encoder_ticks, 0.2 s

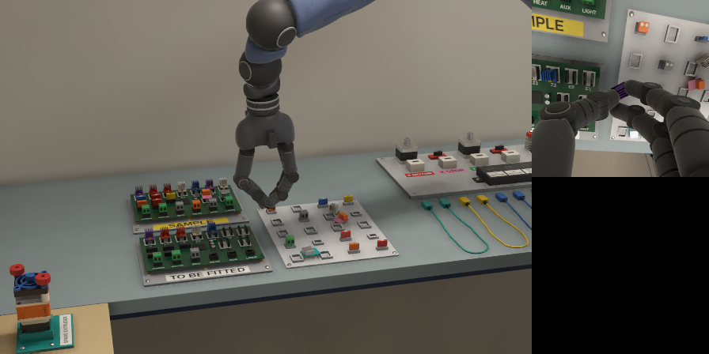R joints 119 19 -122 94 -71 25 -68, 810 -86 81, -2 -8 -100, -66 -75 7, 0, tips 0 -12 175, 15 14 178, -15 -3 172. Torso joints 525. Base. Camera 6 1234 774, 48 -78 -39, -85 -52 -1
3403,2259,656,3116,1242,2335,1276,0,0,-12,175,15,14,178,-15,-3,172,525,0,0,2048

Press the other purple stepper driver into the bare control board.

3415,2211,621,3083,1280,2338,1035,0,0,17,158,15,-15,164,-15,-14,166,525,0,0,2048
